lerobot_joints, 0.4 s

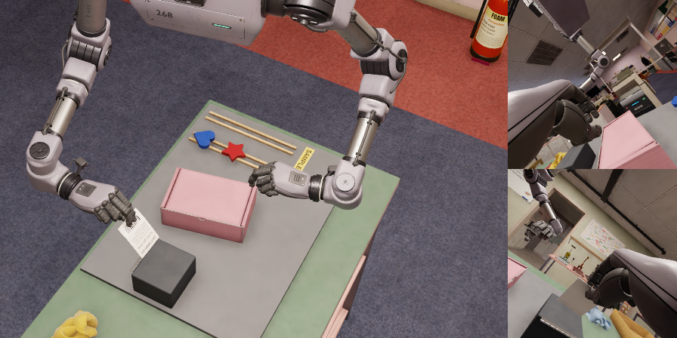R joints -15 13 98 97 -75 -95, 313 -93 196, 16 70 -70, 15 68 72, 0, tips 15 43 123, 21 54 125, 5 54 125, -12 42 56, -28 39 52. L joints -37 30 103 113 -80 -115, 114 170 183, 1 -72 -70, -1 70 -72, 12, tips 15 -33 124, 22 -61 125, 5 -61 125, -11 -40 66, -27 -37 60. Torso joints 794. Base. Camera 1208 355 1595, -62 -11 -77, -25 97 6
{"right_j1.pos": -14.6, "right_j2.pos": 13.0, "right_j3.pos": 98.2, "right_j4.pos": 96.9, "right_j5.pos": -75.0, "right_j6.pos": -94.9, "right_grip.pos": 0, "right_thumb_x.pos": 15.0, "right_thumb_y.pos": 43.2, "right_thumb_z.pos": 123.4, "right_index_x.pos": 21.1, "right_index_y.pos": 54.4, "right_index_z.pos": 125.0, "right_middle_x.pos": 5.0, "right_middle_y.pos": 53.6, "right_middle_z.pos": 124.6, "right_ring_x.pos": -11.7, "right_ring_y.pos": 42.4, "right_ring_z.pos": 55.8, "right_little_x.pos": -27.6, "right_little_y.pos": 39.4, "right_little_z.pos": 51.6, "left_j1.pos": -36.8, "left_j2.pos": 30.0, "left_j3.pos": 102.5, "left_j4.pos": 113.2, "left_j5.pos": -79.9, "left_j6.pos": -114.9, "left_grip.pos": 13, "left_thumb_x.pos": 15.0, "left_thumb_y.pos": -33.1, "left_thumb_z.pos": 124.0, "left_index_x.pos": 21.7, "left_index_y.pos": -60.5, "left_index_z.pos": 125.1, "left_middle_x.pos": 5.0, "left_middle_y.pos": -60.5, "left_middle_z.pos": 125.5, "left_ring_x.pos": -11.3, "left_ring_y.pos": -40.1, "left_ring_z.pos": 65.8, "left_little_x.pos": -27.0, "left_little_y.pos": -37.3, "left_little_z.pos": 59.6, "t1.pos": 793.7, "forward.pos": 0.0, "left.pos": 0.0, "turn_left.pos": 0.0}

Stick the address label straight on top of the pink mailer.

{"right_j1.pos": -23.7, "right_j2.pos": 4.9, "right_j3.pos": 105.9, "right_j4.pos": 88.6, "right_j5.pos": -82.0, "right_j6.pos": -98.8, "right_grip.pos": 0, "right_thumb_x.pos": 16.2, "right_thumb_y.pos": 53.9, "right_thumb_z.pos": 119.4, "right_index_x.pos": 20.2, "right_index_y.pos": 47.9, "right_index_z.pos": 122.6, "right_middle_x.pos": 5.0, "right_middle_y.pos": 47.6, "right_middle_z.pos": 121.5, "right_ring_x.pos": -11.6, "right_ring_y.pos": 42.4, "right_ring_z.pos": 55.7, "right_little_x.pos": -27.4, "right_little_y.pos": 39.5, "right_little_z.pos": 51.5, "left_j1.pos": -36.1, "left_j2.pos": 26.9, "left_j3.pos": 102.2, "left_j4.pos": 110.1, "left_j5.pos": -80.7, "left_j6.pos": -114.2, "left_grip.pos": 13, "left_thumb_x.pos": 15.0, "left_thumb_y.pos": -32.9, "left_thumb_z.pos": 124.0, "left_index_x.pos": 21.9, "left_index_y.pos": -60.6, "left_index_z.pos": 125.1, "left_middle_x.pos": 5.0, "left_middle_y.pos": -60.8, "left_middle_z.pos": 124.7, "left_ring_x.pos": -11.5, "left_ring_y.pos": -40.0, "left_ring_z.pos": 65.9, "left_little_x.pos": -27.2, "left_little_y.pos": -37.2, "left_little_z.pos": 59.7, "t1.pos": 793.6, "forward.pos": -0.1, "left.pos": 0.0, "turn_left.pos": 0.0}
